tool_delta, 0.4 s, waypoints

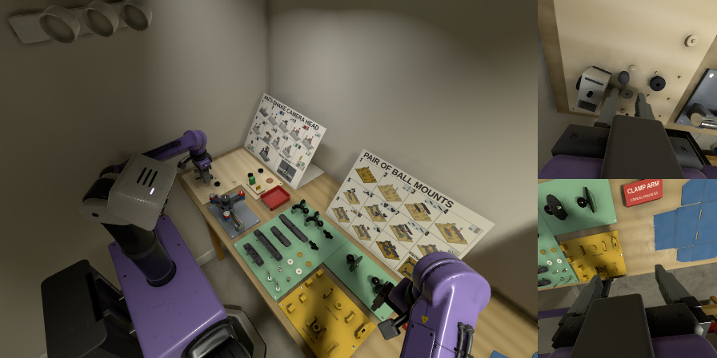R 261 583 152, 0 100 0, 61 0 -79, 94. L -306 778 807, 0 100 0, 61 0 -79, 32. Base. Camera 811, -1 70 71, 100 2 0

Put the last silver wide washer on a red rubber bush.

R500500500 L499500515500500501500
